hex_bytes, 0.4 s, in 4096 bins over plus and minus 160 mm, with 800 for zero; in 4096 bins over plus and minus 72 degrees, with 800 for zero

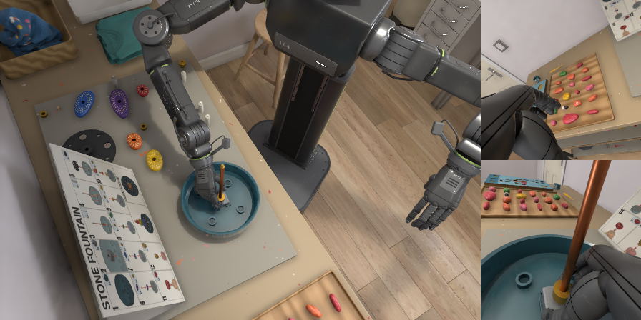R 21 1009 428, 50 87 -7, -15 0 -99, 21, tips 12 16 104, 12 63 105, 6 36 62, -8 34 54, -18 33 48. L 445 744 311, 0 100 0, 56 0 83, 81, tips 13 10 103, 18 -89 104, 3 -90 105, -11 -90 102, -24 -88 86. Base. Camera 1068, 6 88 48, 100 -7 0

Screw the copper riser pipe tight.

7F48297FB9727FB57CBEB8008008008008008008008008008007FF80C7FE7FD80D8028027FF800800800000800800800800800800800800800800800800800800800800800800
